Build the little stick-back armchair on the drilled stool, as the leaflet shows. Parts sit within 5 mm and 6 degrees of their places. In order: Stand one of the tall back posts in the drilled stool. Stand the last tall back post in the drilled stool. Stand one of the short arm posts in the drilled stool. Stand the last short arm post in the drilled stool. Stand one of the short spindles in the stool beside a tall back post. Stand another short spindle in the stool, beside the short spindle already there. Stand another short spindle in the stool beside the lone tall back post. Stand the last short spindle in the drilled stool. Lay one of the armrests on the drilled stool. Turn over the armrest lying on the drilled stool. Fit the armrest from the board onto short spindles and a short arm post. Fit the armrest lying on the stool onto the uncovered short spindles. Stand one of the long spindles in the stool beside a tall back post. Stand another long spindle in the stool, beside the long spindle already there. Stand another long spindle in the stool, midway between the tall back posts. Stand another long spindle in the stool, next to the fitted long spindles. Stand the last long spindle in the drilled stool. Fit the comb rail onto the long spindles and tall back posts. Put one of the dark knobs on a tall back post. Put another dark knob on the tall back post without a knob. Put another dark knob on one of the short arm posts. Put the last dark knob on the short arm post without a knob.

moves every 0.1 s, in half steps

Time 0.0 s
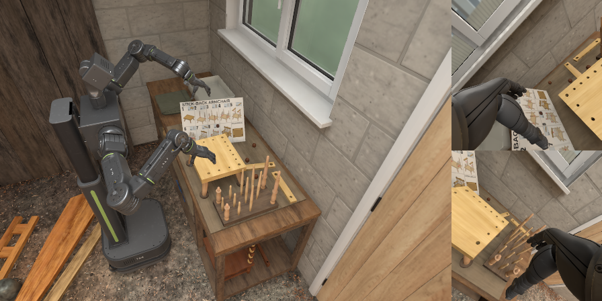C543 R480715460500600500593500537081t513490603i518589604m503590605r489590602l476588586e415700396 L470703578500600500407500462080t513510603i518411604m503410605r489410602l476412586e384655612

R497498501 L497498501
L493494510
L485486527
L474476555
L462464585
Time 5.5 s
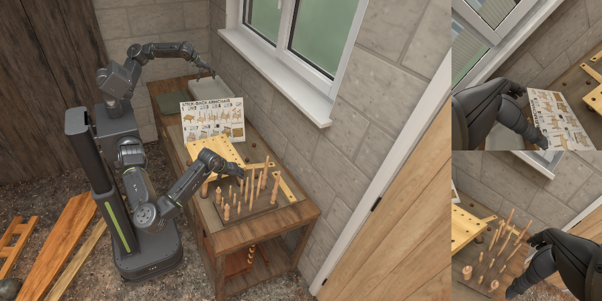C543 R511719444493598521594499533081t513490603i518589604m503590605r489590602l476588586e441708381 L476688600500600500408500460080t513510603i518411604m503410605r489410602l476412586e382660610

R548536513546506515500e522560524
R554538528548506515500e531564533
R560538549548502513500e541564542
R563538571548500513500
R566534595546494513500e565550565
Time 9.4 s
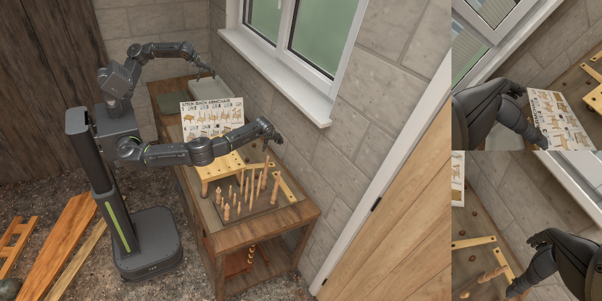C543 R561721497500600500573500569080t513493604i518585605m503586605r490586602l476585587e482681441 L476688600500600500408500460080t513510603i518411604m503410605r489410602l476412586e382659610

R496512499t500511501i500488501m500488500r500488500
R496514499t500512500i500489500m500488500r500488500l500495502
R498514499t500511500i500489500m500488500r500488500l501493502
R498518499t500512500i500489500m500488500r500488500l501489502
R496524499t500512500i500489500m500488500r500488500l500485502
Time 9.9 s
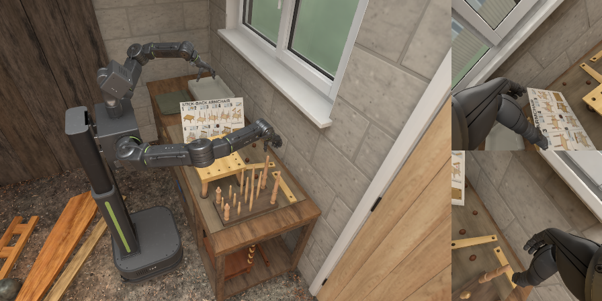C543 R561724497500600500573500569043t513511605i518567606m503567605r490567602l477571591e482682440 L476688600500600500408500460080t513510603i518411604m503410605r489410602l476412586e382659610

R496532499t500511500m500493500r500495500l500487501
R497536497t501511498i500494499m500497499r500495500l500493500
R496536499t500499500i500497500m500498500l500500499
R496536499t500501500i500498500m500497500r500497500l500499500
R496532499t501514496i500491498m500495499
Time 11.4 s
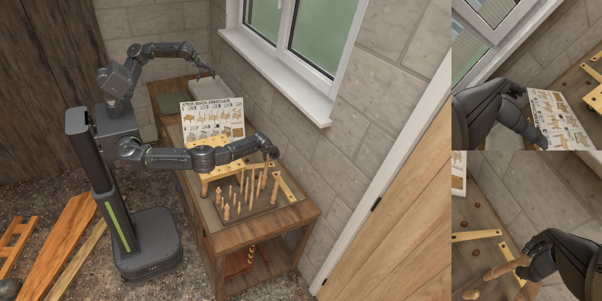C543 R561742497500600500573500569025t512520604i518558605m503558605r490559602l477561592e483689439 L476688600500600500408500460080t513510603i518411604m503410605r489410602l476412586e382659610

R496510499
R496506499
hold
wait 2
Rt500503500i500497500m500497500r500497500l500497500
Rt500505500i500495500m500495500r500495500l500495500
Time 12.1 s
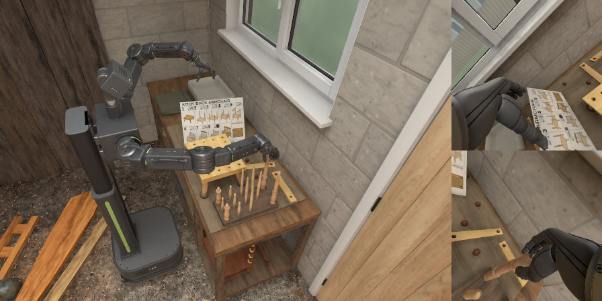C543 R561743497500600500573500569024t512521604i518558605m503558605r490559602l477560592e483690439 L476688600500600500408500460080t513510603i518411604m503410605r489410602l476412586e382659610

Rt500505500i500495500m500495500r500495500
Rt500505500i500495500m500494500r500495500l500495500
Rt500504500i500495500m500494500r500495500l500494500
Rt500504500i500495500m500494500r500495500l500494500
Rt500504500i500494500m500494500r500494500l500494500
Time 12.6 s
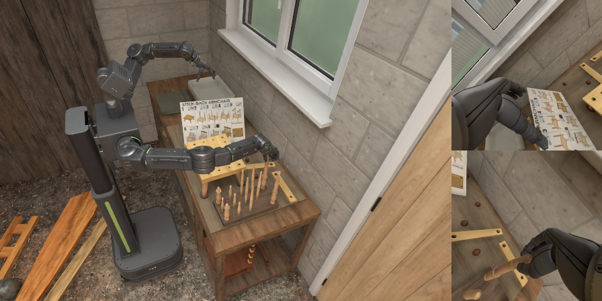C543 R561743497500600500573500569010t512527605i518551606m503549606r490551602l477551592e483690439 L476688600500600500408500460080t513510603i518411604m503410605r489410602l476412586e382659610

Rt500499500i500500499m500494500r500494500l500494500
Rt500502499i500498499r500494500l500494500
Rt501507498i500496499m500500499r500495500
hold
hold
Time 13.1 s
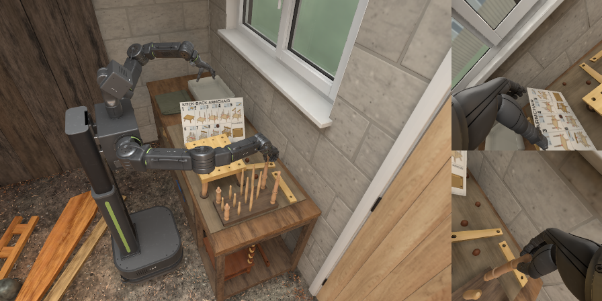C543 R561743497500600500573500569007t512528605i518550606m503546606r489543603l476544592e483690439 L476688600500600500408500460080t513510603i518411604m503410605r489410602l476412586e382659610

R498478499
R498460499i499495498m500499499
R498442499
R496438501
R493444502
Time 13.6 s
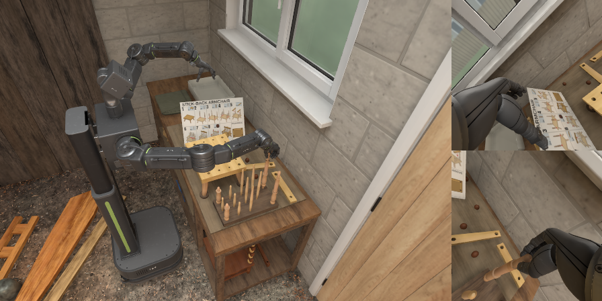C543 R561737497500600500573500569007t512528605i518549606m503546605r490542603l476544592e483687439 L476688600500600500408500460080t513510603i518411604m503410605r489410602l476412586e382659610

R492450504
R489450507
R485440514e496468513
R478428522
R469420530
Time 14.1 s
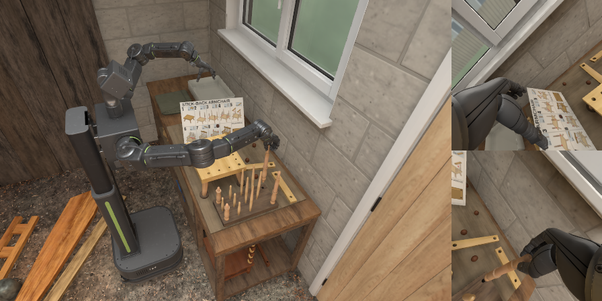C543 R559724499500600500573500569007t512528605i518550606m503546605r490542603l476544592e481681440 L476688600500600500408500460080t513510603i518411604m503410605r489410602l476412586e382659610

R462418540
R455418549
R448422559
R441426565e485452527
R433434573e484452531
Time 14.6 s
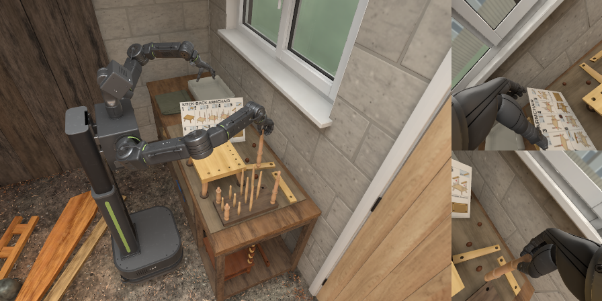C543 R551709509500600500573500569007t512528605i518550606m503546605r490542603l476544592e479672443 L476688600500600500408500460080t513510603i518411604m503410605r489410602l476412586e382659610

R429444578e485456535
R425456583e485464539
R425466585e484468543
R421478588e485472548
R418488591e484474550
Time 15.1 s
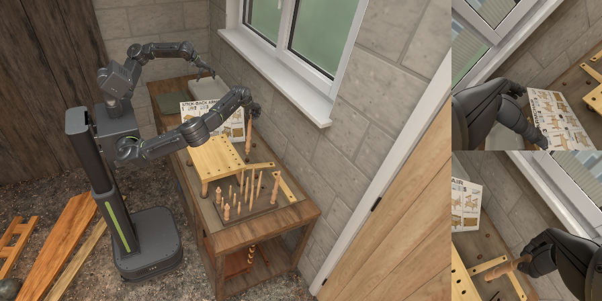C543 R535699528500600500573500569007t512528605i518550606m503546605r490542603l476544592e475663450 L476688600500600500408500460080t513510603i518411604m503410605r489410602l476412586e382660610

R416494593e486478556
R416498593m500500501e483480560
R418498593e481482565
R418498591e478484569
R422498586
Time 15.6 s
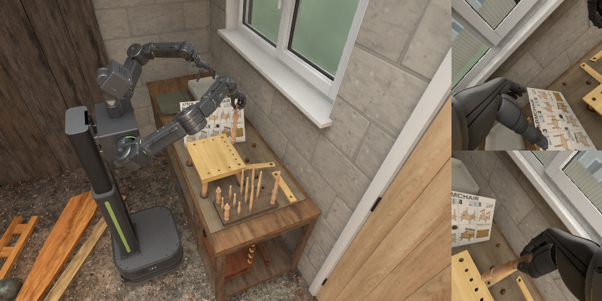C543 R518698548500600500573500569008t512528605i518550606m503547606r490542603l476544592e471658462 L476688601500600500408500460080t513510603i518411604m503410605r489410602l476412586e382659610

R429498578
R436498568
R446498558
R456500547
R465498537
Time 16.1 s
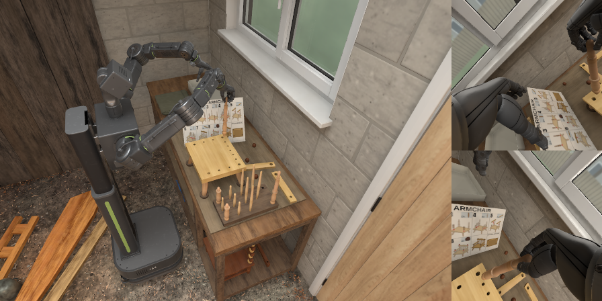C543 R505698563500600500573500569008t512528605i518550606m503547606r490542603l476544592e467657474 L476688601500600500408500460080t513510603i518411604m503410605r489410602l476412586e382659610

R473498525
R480498517e489498522
R489504509
R492508504m500499499
R496516499
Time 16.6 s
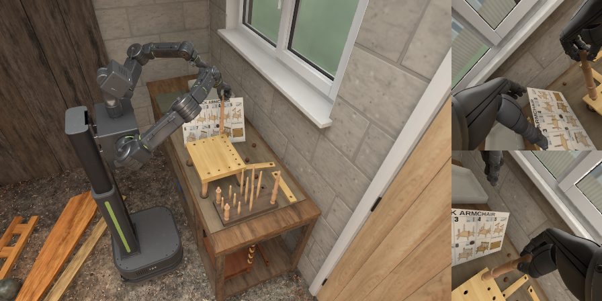C543 R501699568500600500573500569007t512528605i518550606m503547606r490542603l476544592e465656478 L476688601500600500408500460080t513510603i518411604m503410605r489410602l476412586e382659610

R497522497
R499518496
hold
R499502496
hold
